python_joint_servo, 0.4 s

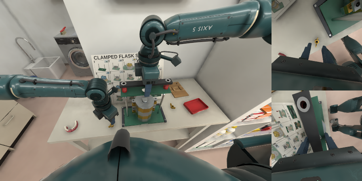R joints 117 31 -103 113 -69 82 -11, 382 -86 226, 1 0 -100, -100 2 -1, 52. L joints 90 34 -103 121 83 -79 43, 345 91 69, 0 0 -100, -72 -70 0, 36. Torso joints 421. Base. Head -7 46. Camera 110 -10 500, 69 -9 -72, -12 -99 0
right.servo_j([2.038, 0.547, -1.803, 1.974, -1.207, 1.437, -0.195])
right.gripper.move(0.052)
left.servo_j([1.565, 0.585, -1.806, 2.120, 1.444, -1.370, 0.747])
left.gripper.move(0.036)
torso.move(0.421)
base.move(0.000, 0.000, 0.000)
head.move(-0.124, 0.797)

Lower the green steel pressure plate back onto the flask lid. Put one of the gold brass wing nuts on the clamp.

right.servo_j([2.012, 0.549, -1.818, 1.992, -1.241, 1.414, -0.180])
right.gripper.move(0.040)
left.servo_j([1.562, 0.586, -1.810, 2.121, 1.438, -1.367, 0.749])
torso.move(0.423)
head.move(-0.121, 0.797)
